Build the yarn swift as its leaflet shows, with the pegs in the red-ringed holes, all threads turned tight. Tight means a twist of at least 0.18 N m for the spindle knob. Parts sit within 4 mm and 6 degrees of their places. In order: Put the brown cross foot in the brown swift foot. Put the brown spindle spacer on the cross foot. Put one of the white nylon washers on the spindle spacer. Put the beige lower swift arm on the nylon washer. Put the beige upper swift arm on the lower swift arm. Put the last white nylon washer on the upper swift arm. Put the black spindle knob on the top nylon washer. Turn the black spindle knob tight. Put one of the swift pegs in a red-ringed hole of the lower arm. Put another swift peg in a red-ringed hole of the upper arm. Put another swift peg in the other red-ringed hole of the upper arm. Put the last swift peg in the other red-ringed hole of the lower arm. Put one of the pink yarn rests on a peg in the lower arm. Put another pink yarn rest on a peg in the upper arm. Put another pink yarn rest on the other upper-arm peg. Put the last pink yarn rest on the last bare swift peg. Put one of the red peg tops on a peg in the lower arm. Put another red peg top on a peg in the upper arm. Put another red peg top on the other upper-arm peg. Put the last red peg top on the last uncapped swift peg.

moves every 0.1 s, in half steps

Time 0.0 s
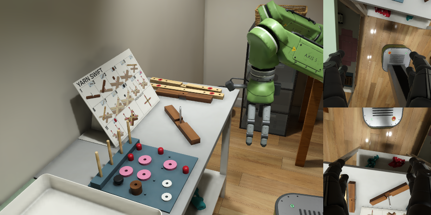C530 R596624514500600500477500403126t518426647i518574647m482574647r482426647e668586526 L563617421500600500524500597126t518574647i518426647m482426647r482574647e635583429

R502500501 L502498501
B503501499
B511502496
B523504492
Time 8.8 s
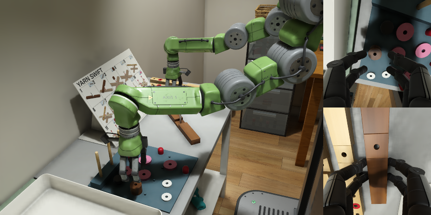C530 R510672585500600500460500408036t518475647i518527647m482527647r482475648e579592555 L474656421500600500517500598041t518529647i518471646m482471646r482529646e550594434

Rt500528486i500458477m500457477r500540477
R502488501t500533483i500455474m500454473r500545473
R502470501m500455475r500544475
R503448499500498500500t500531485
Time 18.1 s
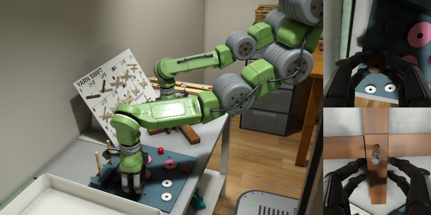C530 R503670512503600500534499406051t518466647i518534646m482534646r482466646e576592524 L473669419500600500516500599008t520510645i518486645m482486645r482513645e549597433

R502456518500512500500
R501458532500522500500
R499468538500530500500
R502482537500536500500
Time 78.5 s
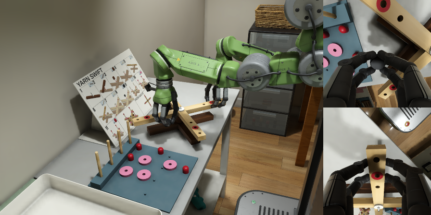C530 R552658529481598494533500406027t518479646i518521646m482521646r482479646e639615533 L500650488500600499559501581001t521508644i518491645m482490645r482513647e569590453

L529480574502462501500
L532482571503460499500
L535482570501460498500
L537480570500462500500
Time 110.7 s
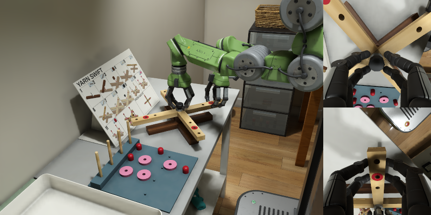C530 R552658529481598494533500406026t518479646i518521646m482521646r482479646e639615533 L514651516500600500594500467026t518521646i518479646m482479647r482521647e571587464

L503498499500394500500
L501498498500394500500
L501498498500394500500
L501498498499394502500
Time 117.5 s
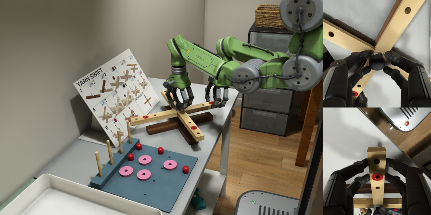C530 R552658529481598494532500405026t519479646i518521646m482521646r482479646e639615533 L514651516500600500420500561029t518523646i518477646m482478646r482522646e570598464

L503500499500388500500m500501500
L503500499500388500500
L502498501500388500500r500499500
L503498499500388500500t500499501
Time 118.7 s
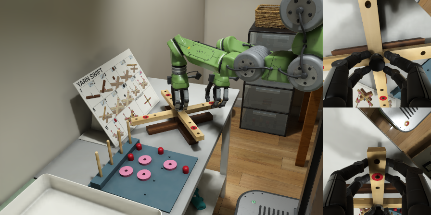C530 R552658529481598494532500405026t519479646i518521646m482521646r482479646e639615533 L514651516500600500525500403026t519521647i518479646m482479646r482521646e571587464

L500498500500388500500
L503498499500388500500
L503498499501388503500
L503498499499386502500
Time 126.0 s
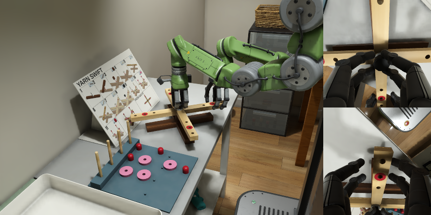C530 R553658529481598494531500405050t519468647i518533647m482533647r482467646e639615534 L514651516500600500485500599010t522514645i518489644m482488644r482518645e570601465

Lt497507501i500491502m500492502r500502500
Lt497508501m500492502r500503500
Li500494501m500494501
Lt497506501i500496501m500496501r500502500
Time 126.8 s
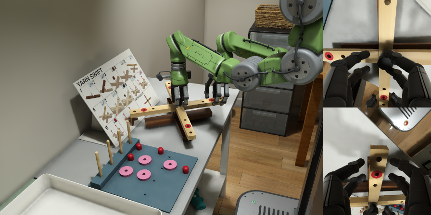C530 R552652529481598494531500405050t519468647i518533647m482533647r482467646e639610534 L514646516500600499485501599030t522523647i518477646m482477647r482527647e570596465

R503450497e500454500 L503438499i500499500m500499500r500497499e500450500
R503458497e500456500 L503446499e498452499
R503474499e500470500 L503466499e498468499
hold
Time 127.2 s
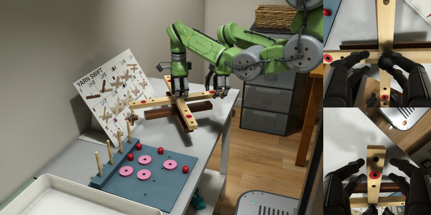C530 R553644529481598494531500405050t519468647i518533647m482533647r482467646e639601534 L514638516500600499485501599031t522524646i518477646m482476646r482528647e570587465

hold
hold
L501492498504500501500
L503492499
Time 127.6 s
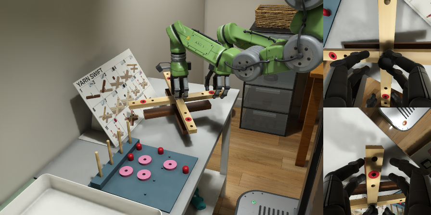C530 R552645529481598494531500405050t519468647i518533647m482533647r482467646e639601534 L514638516500600500485500599031t522524646i518477646m482476646r482528647e570588464

hold
hold
hold
R501498498
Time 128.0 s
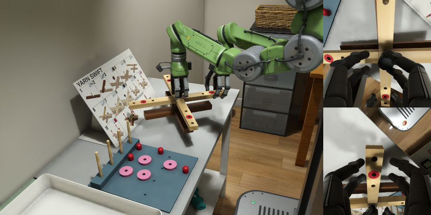C530 R553644529481598494531500405050t519468647i518533647m482533647r482467646e639601534 L514638516500600500485500599031t522524646i518477646m482476646r482528647e570588464

hold
hold
hold
hold
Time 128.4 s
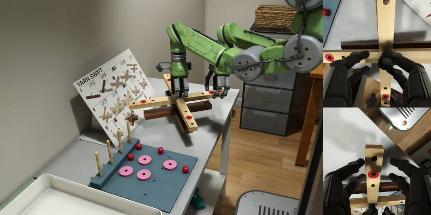C530 R552644529481598494531500405050t519468647i518533647m482533647r482467646e639601534 L514638516500600500485500599031t522524646i518477646m482476646r482528647e570588464

hold
hold
hold
hold
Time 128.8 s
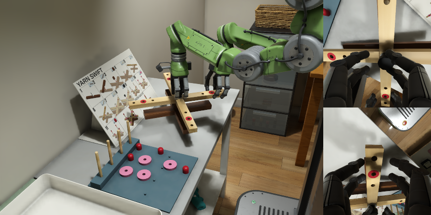C530 R552644529481598494531500405050t519468647i518533647m482533647r482467646e639601534 L514638516500600500485500599031t522524646i518477646m482476646r482528647e570588464

R498492516 L489488488502494501500
R496484537 L474482478502488501500
R487482561501500496500 L458482468502478501500
R482484583503500492500 L448486461502468501500
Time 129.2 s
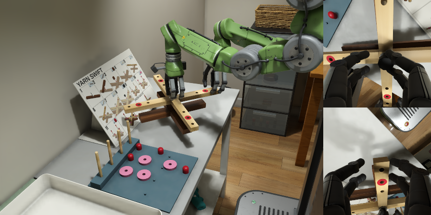C530 R550642539483598494531500405050t519468647i518534647m482533647r482467646e636601533 L507636511500600500473500596030t522523646i518477646m482476646r482530648e568586464

R480484599503500492500 L445488457500464500500
R484486607503500492500 L444490459500462500500t497495500i500507500m500506500r500489499
R496486609505500491500 L446490460501462503500
R510486610505500491500 L449490459501464503500
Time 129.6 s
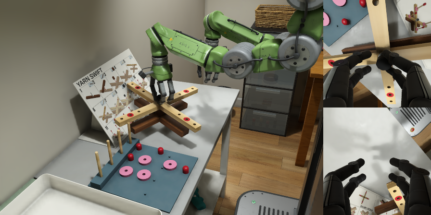C530 R548640558489599495531499405050t519468647i518533647m482533647r482467646e625599536 L496636504501600500451500587021t521518646i518481646m482480647r482527648e561584463

R527486605505500491500 L449490459501464503500
R541486601505500491500 L447492458501462503500
R553488597505500491500 L445492457501462503500t497506500i500493500m500494500r500501498
R559492593505500491500 L447492458500462500500
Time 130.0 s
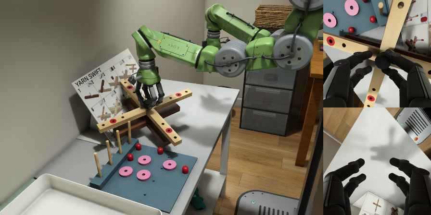C530 R555637581495600497531499405050t519468647i518533647m482533647r482467646e620597541 L485635495500600500429500570024t522522647i518483646m482481646r482518647e554581461

R559502580505502491500 L446492460500464500500
R550512569505500493500 L446492460499464502500t497490499i500505500m500504500r500501501
R533520544 L445494457499464502500t498490499
R516524521 L451504459500466500500t499501500i500497500m500498500r500505501
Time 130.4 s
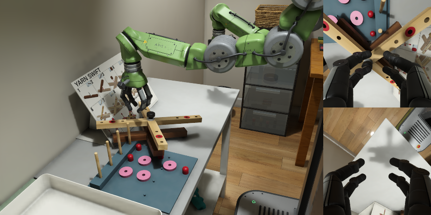C530 R566640596499600499531499405050t519467647i518533647m482533647r482467646e620598544 L471634485501600500411500546020t519518647i518482646m482481647r482520647e545577460

R506514506 L460504469499476502500m500495500
L473502476499488502500t500506500
L489498488
L499496496
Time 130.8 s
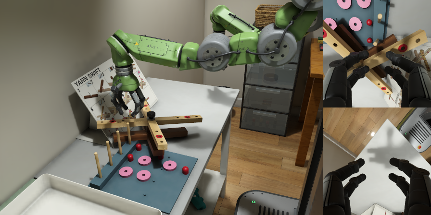C530 R566641596499600500531500405050t519467647i518533647m482533647r482467646e620599544 L466635481500600500408500538034t518525647i518475646m482475647r482525647e540574458

R503500499
hold
hold
hold
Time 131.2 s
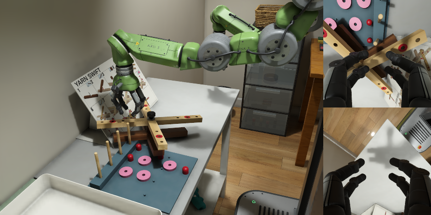C530 R566642596499600500531500405050t519467647i518533647m482533647r482467646e620599544 L466634482500600500408500539034t518525647i518475646m482475647r482525647e540574458

R501498498
L503500492504496501500t500495500i500504500m500505500r500495500
L500504481513492507500
L500514477514490507500t500495500i500504500m500505500r500495500
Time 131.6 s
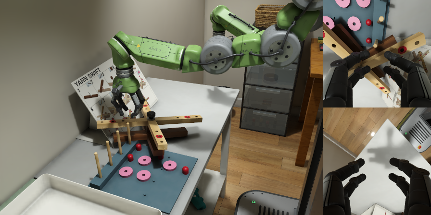C530 R566642596499600500531500405050t519467647i518533647m482533647r482467646e620599544 L465635479497600505406496535027t518521647i518478646m482479647r482521647e541576456

L502526482511494504500t500499500i500501500m500502500
L501534492t500495498i500507498m500507498r500493498
L501538498t500499500i500502500m500501500r500499500
L500536500
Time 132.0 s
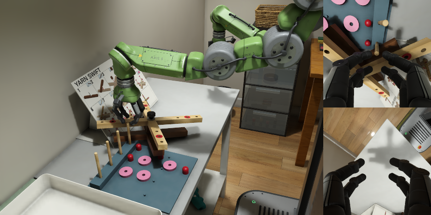C530 R566641596499600500531500405050t519467647i518533647m482533647r482467646e620599544 L465643478497600509406494533020t518518646i518482646m482483646r482517646e543580454

L502530501i500499501
L504518499
L504506499
hold
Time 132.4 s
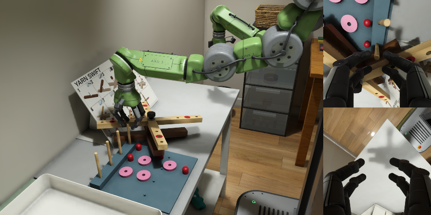C530 R566641596499600500531500405050t519467647i518533647m482533647r482467646e620599544 L465646478496600509406493533022t518519647i518481646m482482646r482519646e543581454

hold
hold
L503504499t500495500i500504500m500505500r500495500
hold
Lt500495500i500505500m500505500
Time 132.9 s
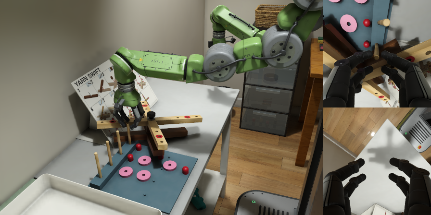C530 R566641596499600500531500405050t519467647i518533647m482533647r482467646e620599544 L465646478496599509406493533015t518514647i518484646m482485647r482517646e543581454

Lt500495500i500505500m500505500r500495500
Lt500495500i500505500m500505500r500495500
Lt500495500i500505500m500505500r500495500
Lt500499500i500501500m500505500r500496500
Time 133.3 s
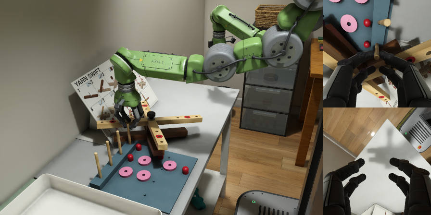C530 R566641596499600500531500405050t519467647i518533647m482533647r482467646e620599544 L465646478496600509406493533007t518510647i518487647m482490647r482512646e543581454

Lm500505500r500496501
Li500500499m500505500r500496500
L503500499r500496501
L503490497r500495500
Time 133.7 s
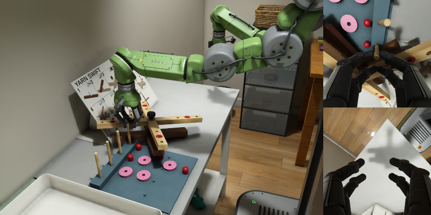C530 R566641596499600500531500405050t519467647i518533647m482533647r482467646e620599544 L465646478496600509406493533008t518511647i518486647m482494647r482508647e543581454

L503476497t500495498i500507498m500506497r500495498
L504458495t500491496i500513495m500511494r500490494
L505448493t500489495i500516493m500516491r500486492
L502450488i500515494m500515492
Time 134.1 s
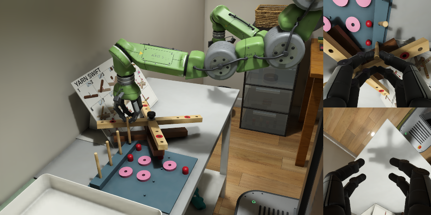C530 R566641596499600500531500405050t519467647i518533647m482533647r482467646e620599544 L466639477496600509406493533005t518509646i518488646m482496646r482507646e543579454

L499458485m500514493
L497470484
L497484484
L500494489
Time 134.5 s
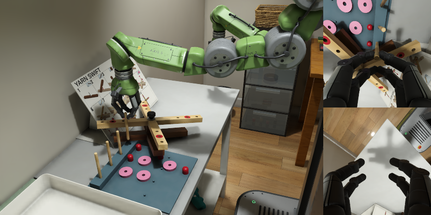C530 R566641596499600500531500405050t519467647i518533647m482533647r482467646e620599544 L465633474496600509406493533005t518509646i518489646m482496646r482507646e543577452

hold
hold
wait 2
L507488511
L514476526
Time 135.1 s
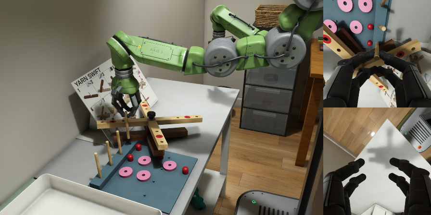C530 R566641596499600500531500405050t519467647i518533647m482533647r482467646e620599544 L465631475496600509406493533005t518509646i518489646m482496646r482507646e543577453

L523466548
L532464564498498499500
L540462580496500499500
L543464587496500499500
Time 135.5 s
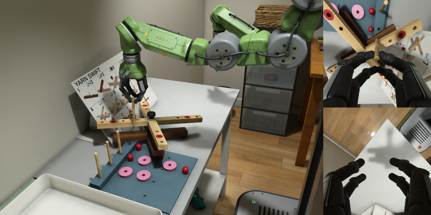C530 R566641596499600500531500405050t519467647i518533647m482533647r482467646e620599544 L472624490496600507406494533005t519509646i518489646m482496646r482507646e546574458

L544470592497500497500
L544478592497500497500
L543490594496500499500
L546502592496500499500
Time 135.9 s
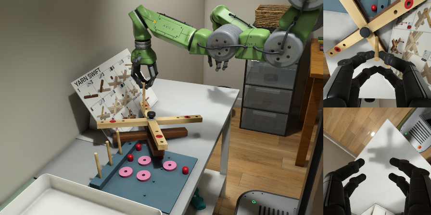C530 R566641596499600500531500405050t519467647i518533647m482533647r482467646e620599544 L481620510497600504406496533005t519509646i518489646m482496646r482507646e549570467

L546510592497500497500
L546518592
L545516594498500499500
L544514592498500499500
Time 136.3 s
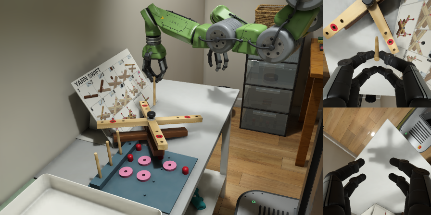C530 R566641596499600500531500405050t519467647i518533647m482533647r482467646e620599544 L491624530499600501406499533005t519509646i518489646m482496646r482507646e550568478

L546510592498500499500
L545506590496500499500
L541500582
L535496570
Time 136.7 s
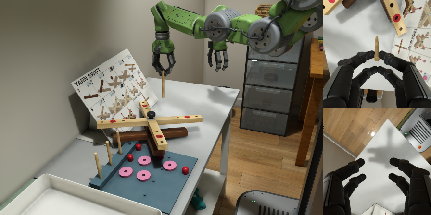C530 R566642597499600500531500405050t519467647i518533647m482533647r482467646e620599544 L500625549500600498406500533005t519509646i518489646m482496646r482507646e551563491

L525496549500500500500
L517496531
L508496513
hold
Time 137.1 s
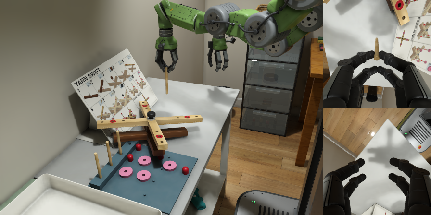C530 R566642596499600500531500405050t519467647i518533647m482533647r482467646e620599544 L503625556500600498406501533005t519509646i518489646m482496646r482507646e551559496

hold
hold
hold
hold
L502498494
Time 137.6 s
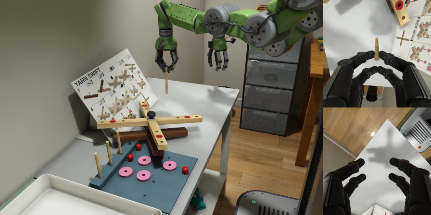C530 R566642596499600500531500405050t519467647i518533647m482533647r482467646e620599544 L503625555500600498406500533005t519509646i518489646m482496646r482507646e551560496

hold
hold
hold
Rt500502500i500497500m500497500r500503500
Rt500507498i500490498m500491498r500509498
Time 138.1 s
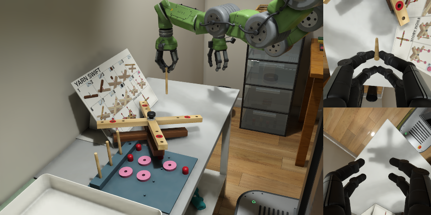C530 R566641596499600500531500405048t519468647i518532647m482532647r482468646e620599544 L503625555500600498406500533005t519509646i518489646m482496646r482507646e551560496

R495494490t500502500i500497500m500497500r500503500 L502496488
R485488478t500499500i500501500m500501500r500499500e494500498 L500492470
R472480458t500497501i500504501e490498499 L494488445500498500500
R457472440498500499500i500502500e492500497 L490482420500494500500e507528450
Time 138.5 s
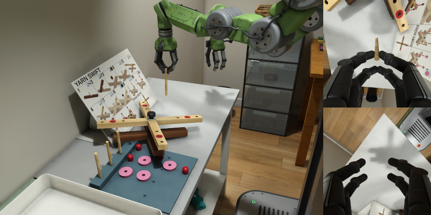C530 R563639592499600500531500405045t519469646i518530647m482530646r482470646e619599543 L502624550500600498405500532005t519509646i518489646m482496646r482507646e552562491

R445468428497500501500 L489478405500488500500
R439468421497500503500 L488478396501486498500
R436468416495500502500 L487474394501484498500
R437472414495500502500 L487476392498484499500
